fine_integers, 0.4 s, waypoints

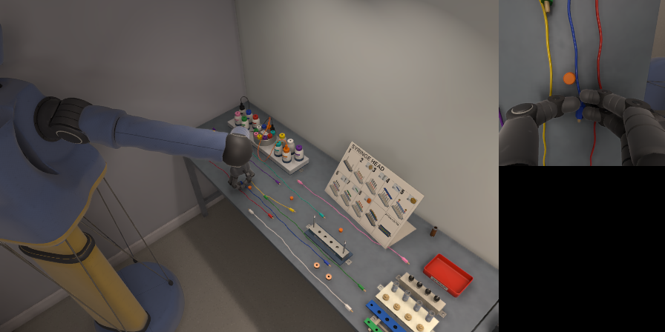R 483 -650 6, 0 0 -100, -71 71 0, 1, tips 0 -14 159, 15 6 159, -15 12 160. Base. Camera -709 -1126 1402, 67 24 -70, 23 -97 -10
48328,-65036,642,-12051,29001,26,53,0,-1426,15931,1517,561,15864,-1517,1193,16044,0,0,0

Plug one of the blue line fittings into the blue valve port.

50507,-65538,6642,-9765,29243,-1141,50,0,-2,15047,1517,-79,15445,-1517,-198,15347,-6,-3,-5
